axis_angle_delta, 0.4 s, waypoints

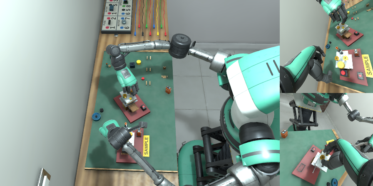R 549 -182 165, -1 -1 -100, -60 80 0, 24, tips 15 27 124, 24 66 126, 6 66 126, -10 40 66, -21 39 60. L 605 76 183, 0 0 -100, -50 87 0, 38, tips 15 -10 114, 15 -83 115, 6 -43 74, -10 -41 66, -22 -39 60. Base. Camera 488 522 1157, 2 -57 -82, -100 -2 0

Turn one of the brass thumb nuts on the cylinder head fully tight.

right position: 0.1 -0.1 -2.1; rotation: 0.56 -0.52 -0.64 0.9; gripper: 2.4; thumb: 0.1 0.0 0.0; index: 0.0 0.0 0.0; middle: 0.0 0.0 0.0; ring: 0.0 0.0 0.0; little: 0.0 0.0 0.0
left position: 0.0 0.0 0.0; gripper: 3.8; thumb: 0.0 0.0 0.0; index: 0.0 0.0 0.0; middle: 0.0 0.0 -0.1; ring: 0.0 0.0 0.0; little: 0.0 0.0 0.0
base: 0.0 0.0 0.0
